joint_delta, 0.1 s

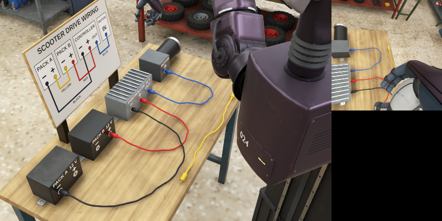R joints 20 135 -74 94 -55 58 -34, 118 -626 468, 41 -18 -89, -90 7 -43, 25, tips 13 20 104, 20 58 105, 5 59 105, -8 34 55, -18 33 49. Torso joints 922. Base. Camera 472 381 1072, -29 -67 -68, -92 40 0

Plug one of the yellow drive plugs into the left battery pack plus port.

R501501498500500500499499t500500500i500500500m500500500r500500499l500500499 B530504477
